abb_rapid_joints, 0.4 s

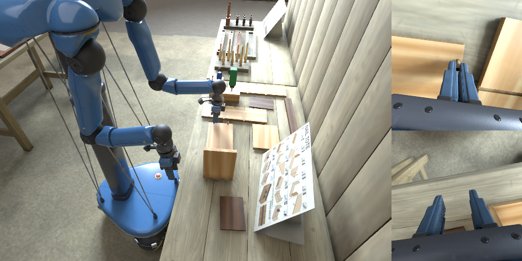R joints 6 -21 131 0 -103 -6, 324 -242 120, 12 -1 -99, 0 100 -1, 41. L joints -2 5 93 0 -99 1, 460 206 45, -2 0 -100, 0 100 0, 6. Torso joints 716. Base. Camera 531 -864 993, -12 71 -69, 99 16 -1
T_ROB_R: MoveAbsJ [6.2,-20.5,130.6,0.0,-103.2,-6.0], vmax, fine, tool0;
T_ROB_R: g_MoveTo 41.3;
T_ROB_L: MoveAbsJ [-1.6,4.5,93.3,-0.2,-99.1,1.4], vmax, fine, tool0;
T_ROB_L: g_MoveTo 6.1;
Set_torso [716.5];
Set_base [0.0,0.0,0.0];

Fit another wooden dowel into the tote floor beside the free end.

T_ROB_R: MoveAbsJ [6.2,-20.4,130.5,-0.1,-103.2,-6.0], vmax, fine, tool0;
T_ROB_L: MoveAbsJ [-1.5,4.5,92.5,-0.2,-98.2,1.4], vmax, fine, tool0;
T_ROB_L: g_MoveTo 0.1;
Set_base [0.2,0.2,0.0];
